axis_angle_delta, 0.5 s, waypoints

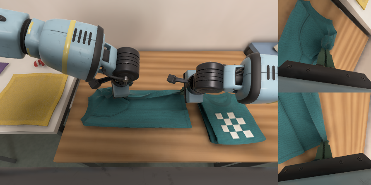R 521 -188 52, 44 1 -90, 90 0 44, 3. L 511 97 77, 28 31 -91, 92 17 35, 4. Base. Head 0 54. Camera 183 0 512, 59 0 -81, 0 -100 0

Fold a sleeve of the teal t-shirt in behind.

right position: -1.9 0.0 -1.1; rotation: -0.02 -1.00 0.00 4.8; gripper: 0.4
left position: -2.9 0.1 -2.3; rotation: -0.43 -0.73 0.53 10.9; gripper: 0.5
head: -0.1 0.0
